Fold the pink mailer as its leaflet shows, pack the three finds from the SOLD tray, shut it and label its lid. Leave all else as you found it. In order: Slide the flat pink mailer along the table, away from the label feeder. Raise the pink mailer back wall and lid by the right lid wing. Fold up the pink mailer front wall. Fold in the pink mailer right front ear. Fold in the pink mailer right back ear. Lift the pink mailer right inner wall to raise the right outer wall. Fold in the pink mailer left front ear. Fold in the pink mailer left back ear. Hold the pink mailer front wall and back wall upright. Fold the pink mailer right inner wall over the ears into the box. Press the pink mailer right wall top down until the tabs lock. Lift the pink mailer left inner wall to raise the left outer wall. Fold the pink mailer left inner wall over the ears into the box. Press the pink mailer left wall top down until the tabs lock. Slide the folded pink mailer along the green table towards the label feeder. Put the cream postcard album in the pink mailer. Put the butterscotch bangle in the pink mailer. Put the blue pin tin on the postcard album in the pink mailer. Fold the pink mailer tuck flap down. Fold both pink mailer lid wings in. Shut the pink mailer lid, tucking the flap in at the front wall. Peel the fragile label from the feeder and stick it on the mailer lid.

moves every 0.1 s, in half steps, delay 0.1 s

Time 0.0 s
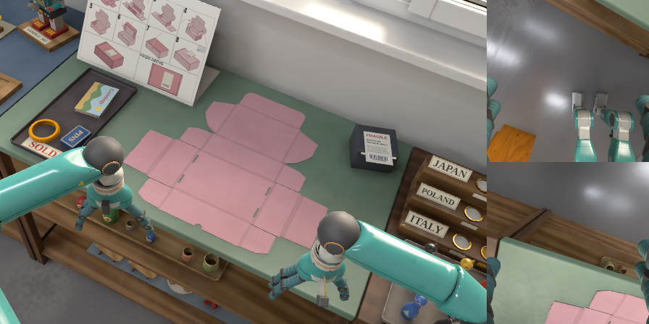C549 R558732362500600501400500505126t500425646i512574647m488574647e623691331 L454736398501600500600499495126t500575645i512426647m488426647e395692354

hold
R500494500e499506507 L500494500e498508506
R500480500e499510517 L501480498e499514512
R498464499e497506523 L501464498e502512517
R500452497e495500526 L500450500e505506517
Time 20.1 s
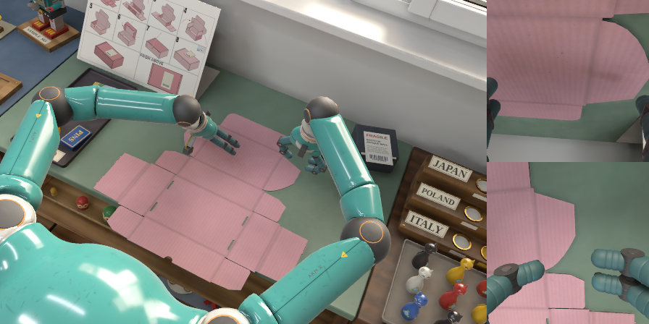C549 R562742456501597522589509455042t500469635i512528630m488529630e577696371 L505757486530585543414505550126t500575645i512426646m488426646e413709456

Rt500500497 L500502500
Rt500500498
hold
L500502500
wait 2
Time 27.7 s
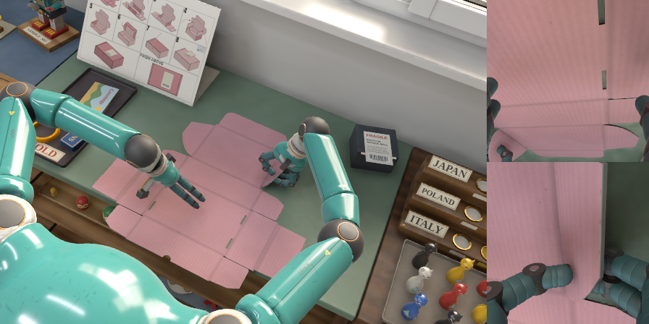C549 R549766463473595515584531456001t500495626i512513629m488513630e571713380 L484760442533590529427505568126t500575645i512426647m488426646e396706455

L481518457498506503500
L494528482
L498528496
L500526500
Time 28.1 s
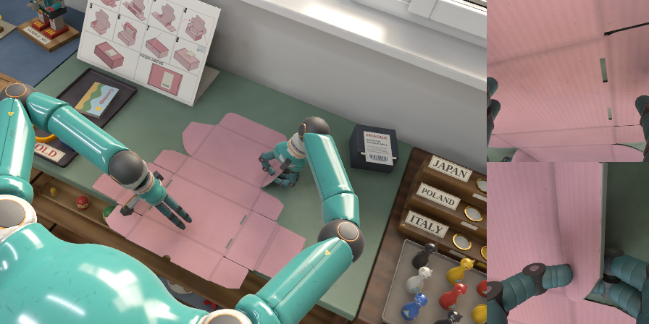C549 R549766463473595515584531456001t500495626i512513629m488513630e571712380 L478763431532591526430504571126t500575645i512426647m488426646e395709455

L500524500
L500518500
hold
R500502500
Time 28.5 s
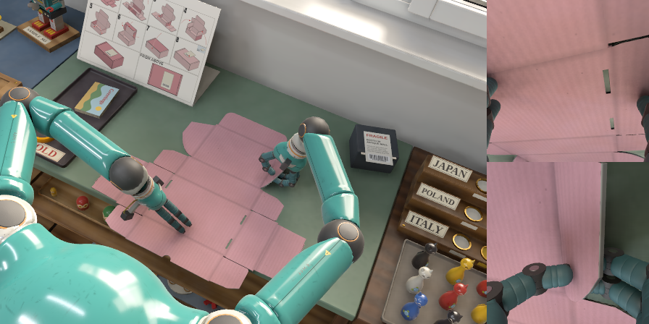C549 R549766463473595515584531456001t500495626i512513630m488513630e571712380 L478766431532591527430504572126t500576645i512426647m488426646e396710455

hold
Lt500498501
hold
R497490498510500497500e518492484
R492468491529498495500e548484449 Lt500497502
R487452484546496493500e566480420 Li500501500
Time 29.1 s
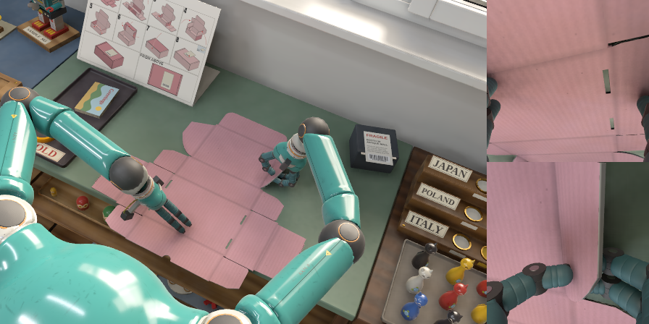C549 R548765462474594520585532458000t500495626i512513629m488513629e576711375 L478766431532591527430503572126t500576645i512426647m488426646e396710455

R483446479552494493500
R483448474552490498500t500507496i500492496m500492496
R484454469552484503500
R489460466552478505500t500507496 L499516502t500497501
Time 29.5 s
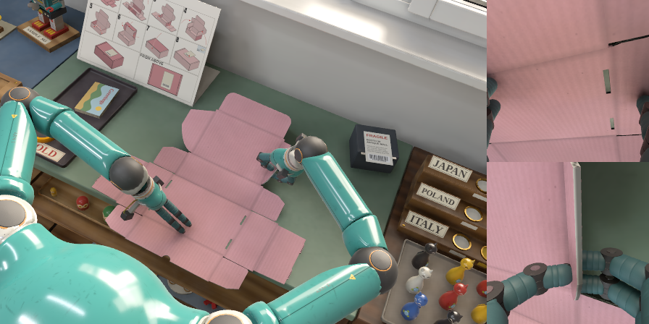C549 R546755459476584549588540475000t500496626i512512629m488512629e585709361 L478766431532591527430503572126t500576646i512426646m488426646e396710455

R489462463551474507500m500492496
R488466460549472506500 Lt500496501
R487474459544468499500t500507495i500492497
R485480458541462494500
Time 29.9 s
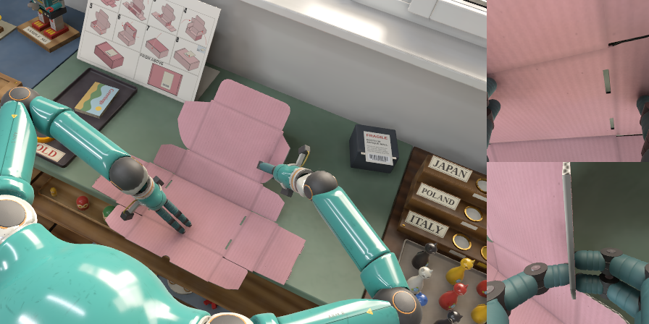C549 R543747452463560571589546507000t500496627i512512629m488512630e592711341 L478766431532591527431503572126t500576645i512425646m488426646e396710455

R483482456537460491500
R483486456536460490500 Li500502501
R485492455535458484500 Lt500495502
R483496456532458479500
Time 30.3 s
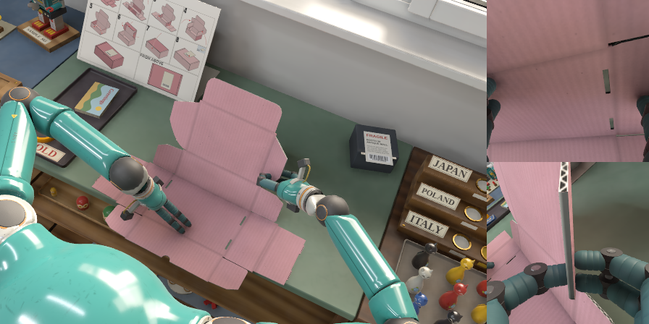C549 R540742442444541572583530547000t500496627i512512629m488512630e594718327 L478766431532591527431503572126t500576645i512425646m488426646e396710455

R482500455530458475500e499528476 Li500503501
R482504455527458473500
R482510455525460469500
R481516457523460467500 Li500503502
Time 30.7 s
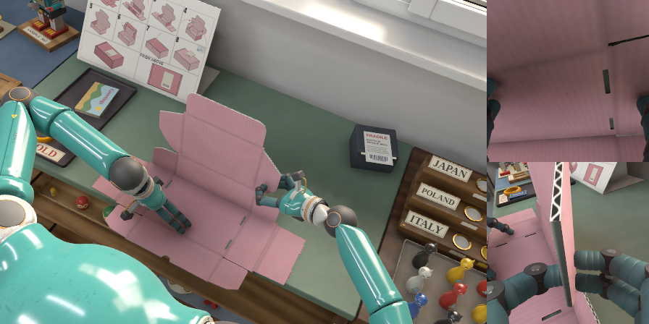C549 R536741433433539564570506571000t500496627i512512629m488512630e594722324 L478766431532591527431503572126t500576645i512425646m488426646e396710455

R481520457523460465500 Lt500494502
R481526460522460466500i500493498m500491494 Li500504502
R483532464520460468500
R483540466519458469500
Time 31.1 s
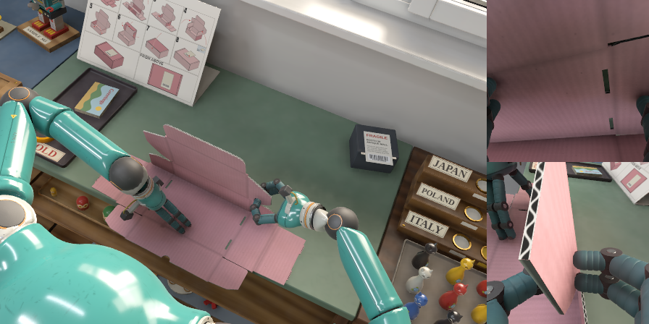C549 R531744422427547550542473587000t500495627i512512629m488512630e594724322 L478766431532591527431503572126t500576645i512425646m488426646e396710455

R484544472516458470500 Lt500494503
R488546480510464475500i500492497m500492496e497510523 Li500504502
R492542491505474481500
R497534498501482488500 Lt500493503i500504502
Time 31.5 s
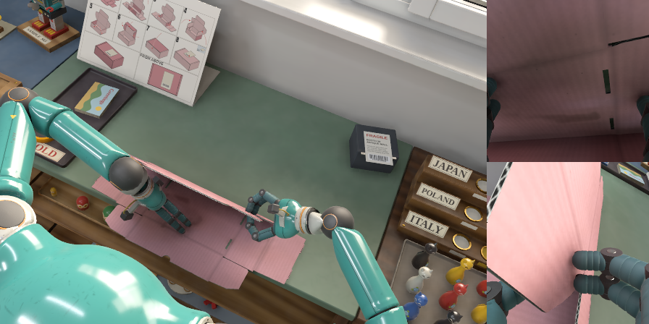C549 R528750416426557536511457590001t500494628i512512628m488511628e593725325 L478766431532591527430503572126t500576645i512425647m488426646e396710455

Li500505501
R500524503497496498500
hold
hold
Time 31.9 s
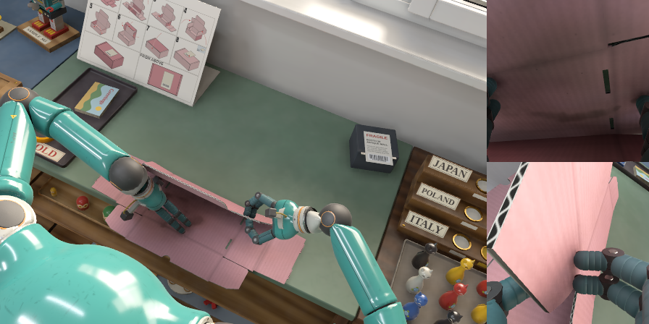C549 R528751415426558533505455589001t500494627i512513628m488511628e593726326 L478766431532591527430503572126t500576645i512425646m488426646e396710455

R512494527489496501500
R523468554482494504500
R534462576482484501500 Lt500492502i500506502
R535470579481476498500 Li500506503
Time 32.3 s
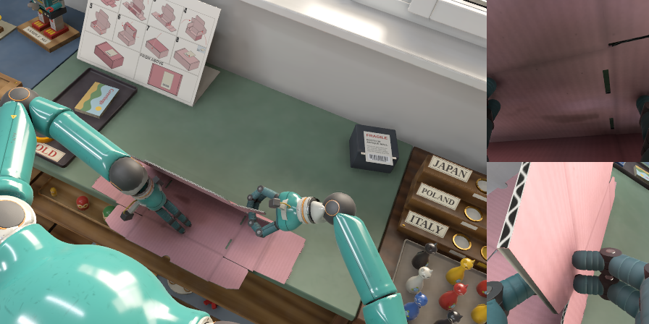C549 R530747420425559528504461592000t500495627i512511629m488511628e593726333 L478766431532591527430503572126t500576646i512425646m488426646e396710455

R529482564480488502500
R521492545480510509500
R514496524479528517500 Li500507503
R507498511480538519500t500506496i500494497m500495497 Lt500492503
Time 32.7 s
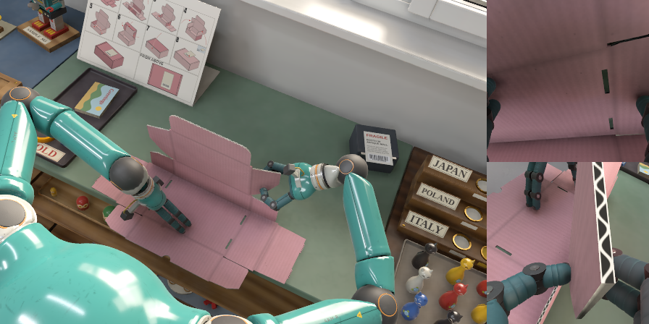C549 R537742433421559516502477597000t500495628i512512629m488510629e588726351 L478766431532591527430503572126t500576645i512425646m488426646e396710455

R505498504481538518500t500502499i500498499m500498499 Li500507503
R506498502486530514500t500499500i500501500m500501500e513496464
R514496498494516508500t500498500i500502500m500502500 Li500508502
R526492490t500497500i500503500m500504500
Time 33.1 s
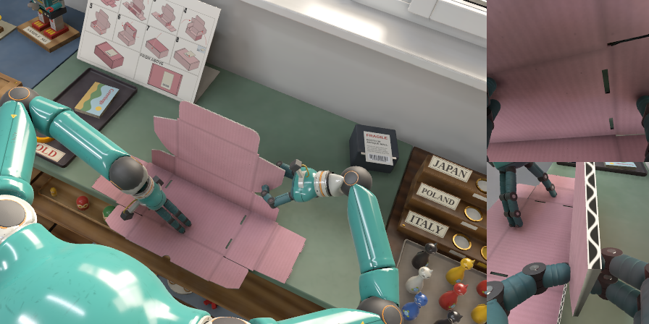C549 R538742434419551529528491595001t500494628i512513630m488511629e590726344 L478766431532591527430503572126t500576645i512425647m488426646e396710455

R546488483t500496500i500504500m500505500 Lt500491504
R564484477t500485501i500512500m500512501 L499514502i500508503
R569482473t500478502i500519503m500519503 L499500502
R564482474t500480502m500515501 L499484504494498501500
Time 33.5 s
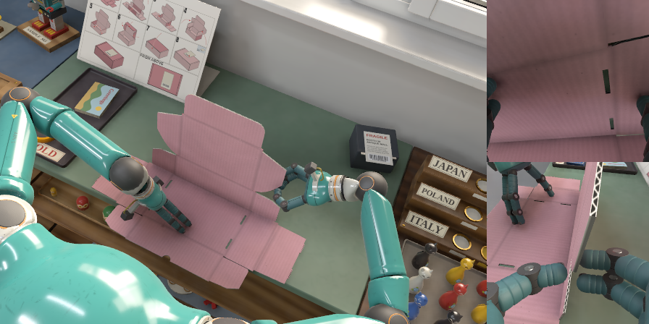C549 R547739430419551530529491595012t500488629i512518630m488516630e592724340 L478766431532591527430503572126t500576645i512425646m488426646e396710455

R538488484t500487501i500509502m500509500 L505478519492492504500
R512496494i500501498 L507480536487484510500t500502499i500497499
L509488550483478515500t500506497i500494498e514478501
Ri500498498 L511494560481474518500t500507497
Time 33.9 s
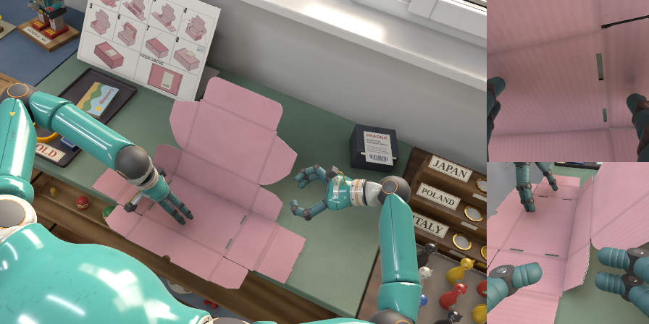C549 R555736426419551529529491595046t500468630i512532632m488531631e592722337 L479762436524594522424504565124t500569648i512431648m488426646e397706455

Rt500500499 L512496563481474518500
L509500556482476516500
L505510532489484511500
L501522511
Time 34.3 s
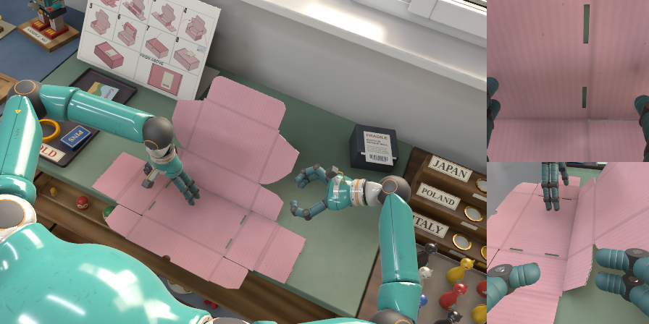C549 R555736426419551529529491595046t500468630i512531631m488531631e592722337 L481761447510599513414502551126t500574646i512427647m488426646e402705456

L499524502
L500520500
L500516500
L500514500
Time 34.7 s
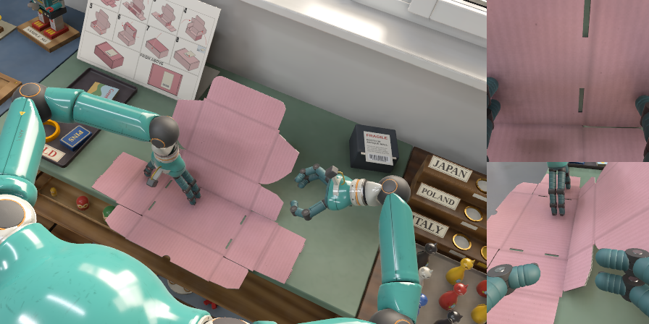C549 R555736426419551529529491595046t500468629i512531631m488531631e592722337 L481766449508599511413501549126t500575645i512426647m488426646e403708456

L500514500
hold
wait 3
R503502502 Lt500499501
hold
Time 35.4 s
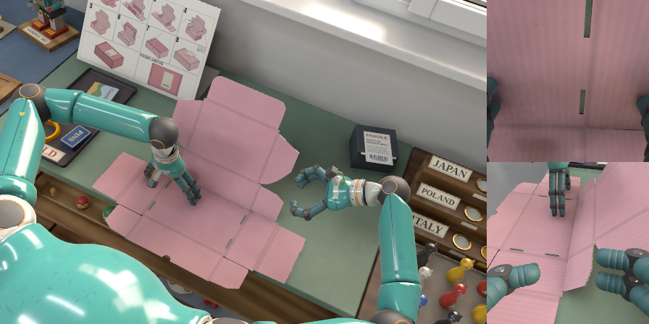C549 R555736426419551529529491595046t500468629i512531631m488531631e592722337 L481766449508599511413502549126t500576645i512426647m488426646e402708456

hold
hold
R500502503 L498514499i500499500
Re500490500
hold
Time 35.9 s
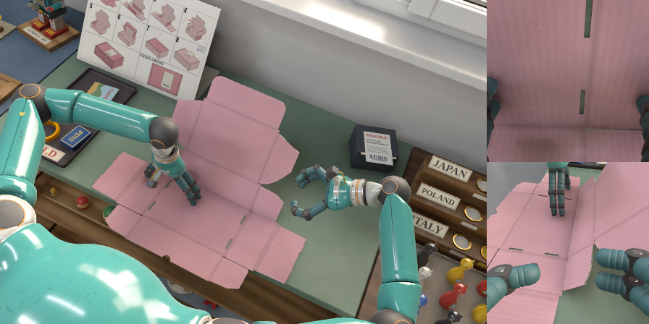C549 R556737427419551529529491595046t500468629i512531631m488531631e592722337 L481766449508599511413502549126t500576646i512426647m488426646e402707456

R500502500e498488496 L498516499e501494498
R500506500497500500500e497486498 Le502490497
Re494482498 Lt500498500e501488496
Re494484498 Le502490494
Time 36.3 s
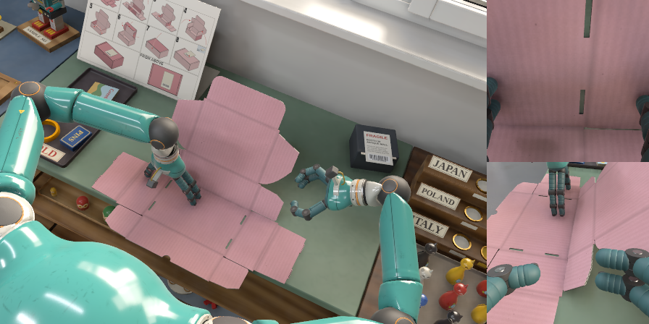C549 R556736427419551529529491595046t500468629i512531631m488531631e592719337 L481766449508599511413502549126t500576646i512426647m488426646e402705455

Re494480495 L498518499i500500499e502486494
Re492480497 Lt500498501e503486492
R502504501e491478498 Le503484492
Re491476498 Le505484491
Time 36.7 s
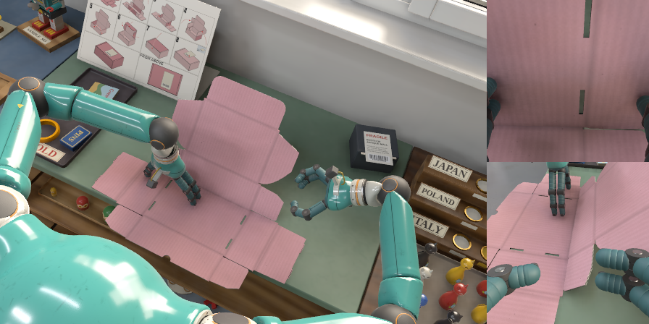C549 R556737427419551529529492595046t500468629i512531631m488531631e591715337 L481766449508599512413501549126t500576645i512426646m488426646e403701454

Re490478497 Le505484491
R499502502e488478499 Li500501501e503484490
Re487476500 Le503484487
Re484474500 L497516498e504484485
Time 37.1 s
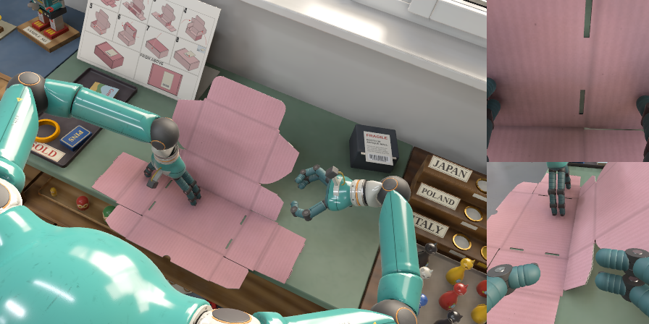C549 R556737427419551529529492595046t500468629i512531631m488531631e588710337 L481766449508599512413501549126t500576645i512425645m488426646e403696452

Re483472502 Lt500497502i500501501e505480484
R500500500e482472504 Le506478482
Re483476502 L497514498i500502501e505484484
R502500501e486482502 Le504492485
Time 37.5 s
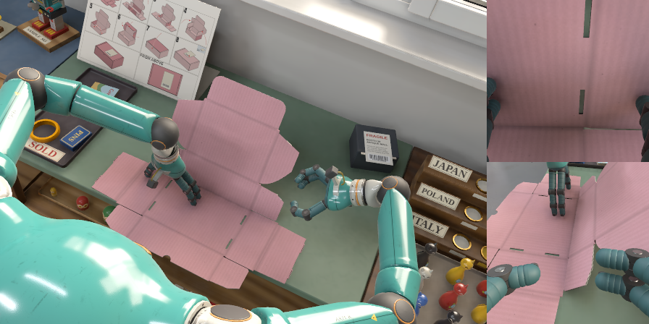C549 R556737427419551529529492595046t500468629i512531631m488531631e585704338 L481766449508599512413501549126t500575646i512425646m488426646e404690449

R500502503500500500500e490486503
R500496503e496492499 L497512498i500502502
Re498496499 Lt500497501
R502498501
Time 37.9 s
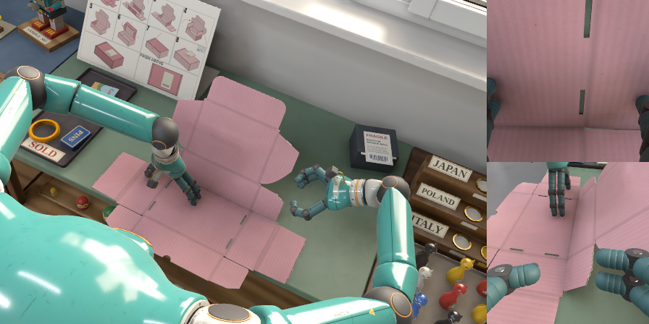C549 R556737427419551529529492595046t500468629i512531631m488531631e583701338 L481766449508599512413501549126t500575646i512425647m488426646e405687447

hold
Lt500498500
Li500503500
B499501500
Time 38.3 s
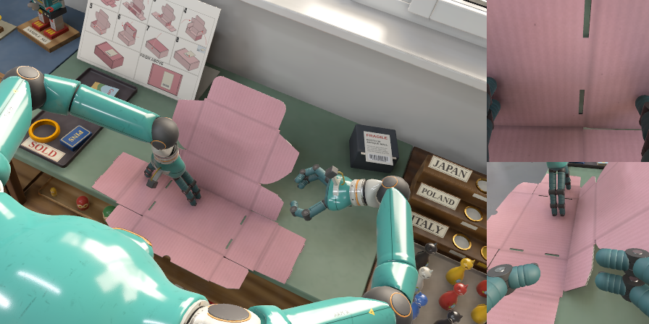C549 R556737427419551529529492595046t500468629i512531631m488531631e582701338 L481766449508599511413501549126t500575645i512425647m488426646e405687447

B492505500
L497512498 B481513500
Li500504501 B474518500
Li500505502 B476517500
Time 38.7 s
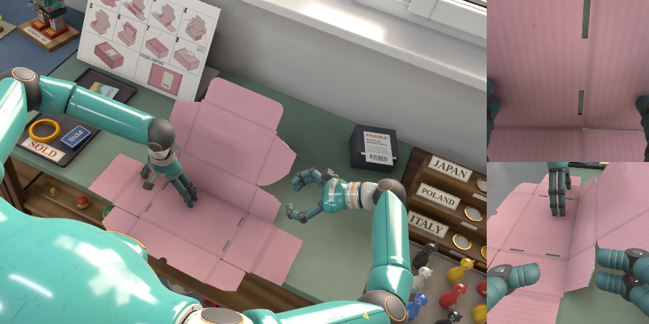C549 R549737423419551529529492595046t500468629i512531631m488531631e575701334 L475766445508599512413501549126t500575645i512424646m488426646e398687443

Lt500498501 B486510500
Li500505502
Li500505502
Lt500497502
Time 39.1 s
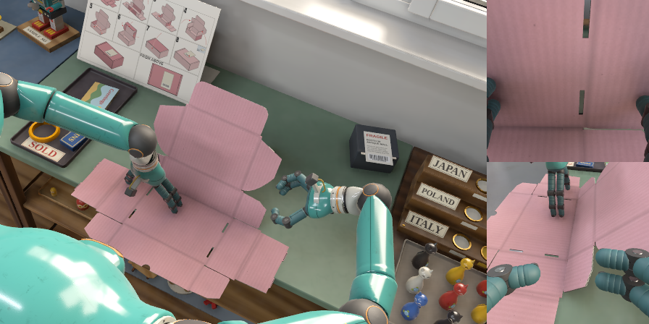C549 R545737421419551529529492595046t500468629i512531631m488531631e572701332 L470766442508599511413501549126t500576645i512425646m488426646e394687440

Li500505502
Li500505502
Lt500496502
Li500505503
hold
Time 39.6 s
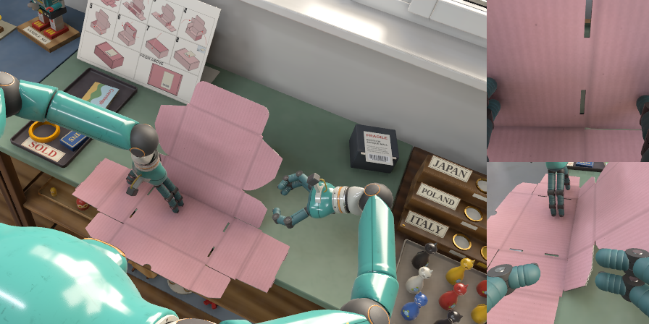C549 R545736421419551529529492595046t500468629i512531631m488531631e572701332 L470766442508599511413501549126t500576645i512426646m488426646e394687441

Lt500496501
L502502501500500500500t500496501
R482498491499502489500
R454494474500504474500 L502504501
